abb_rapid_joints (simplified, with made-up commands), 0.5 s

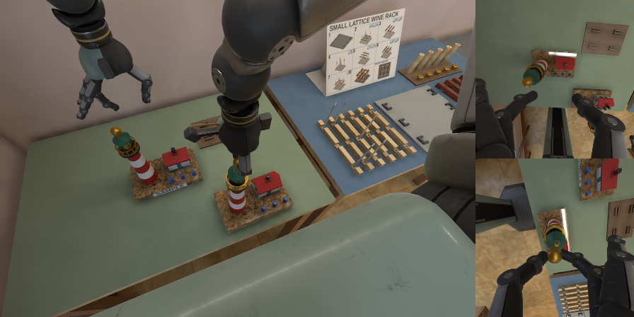R joints 132 30 -114 139 -63 21 -159, 360 -120 1120, 3 0 -100, 100 -8 3, 18, tips 0 -19 145, 23 87 141, 0 17 146, -23 89 140. L joints 129 8 -129 85 -62 41 -107, 584 75 1165, 0 1 -100, 0 -100 -1, 55, tips 0 37 145, 23 -102 129, 0 -36 147, -23 -103 129. Torso joints 817. Base. Head -21 57. Camera 120 -26 1530, 50 -19 -84, -36 -93 0
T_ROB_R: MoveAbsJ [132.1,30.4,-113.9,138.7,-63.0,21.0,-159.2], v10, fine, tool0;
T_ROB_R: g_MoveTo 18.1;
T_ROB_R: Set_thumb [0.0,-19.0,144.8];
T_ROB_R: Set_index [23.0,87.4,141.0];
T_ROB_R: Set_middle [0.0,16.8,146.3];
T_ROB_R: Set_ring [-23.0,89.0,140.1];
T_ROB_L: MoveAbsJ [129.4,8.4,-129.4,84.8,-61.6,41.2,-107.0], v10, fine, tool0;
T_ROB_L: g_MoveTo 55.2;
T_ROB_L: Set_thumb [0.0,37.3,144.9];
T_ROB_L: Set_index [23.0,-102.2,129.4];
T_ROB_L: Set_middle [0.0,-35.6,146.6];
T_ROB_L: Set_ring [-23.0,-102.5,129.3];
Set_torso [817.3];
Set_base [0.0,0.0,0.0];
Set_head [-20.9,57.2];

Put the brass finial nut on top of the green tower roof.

T_ROB_R: MoveAbsJ [131.9,32.2,-115.2,138.5,-63.6,20.3,-160.7], v30, fine, tool0;
T_ROB_R: g_MoveTo 3.2;
T_ROB_R: Set_thumb [0.0,-6.4,140.0];
T_ROB_R: Set_index [23.0,87.3,141.1];
T_ROB_R: Set_middle [0.0,-2.9,138.4];
T_ROB_R: Set_ring [-23.0,89.2,140.2];
T_ROB_L: MoveAbsJ [129.5,8.4,-129.3,84.8,-61.6,41.1,-106.9], v10, fine, tool0;
T_ROB_L: g_MoveTo 56.0;
T_ROB_L: Set_thumb [0.0,38.2,144.9];
T_ROB_L: Set_index [23.0,-102.1,129.5];
T_ROB_L: Set_middle [0.0,-35.9,146.7];
T_ROB_L: Set_ring [-23.0,-101.8,129.8];
Set_base [0.1,0.0,0.0];
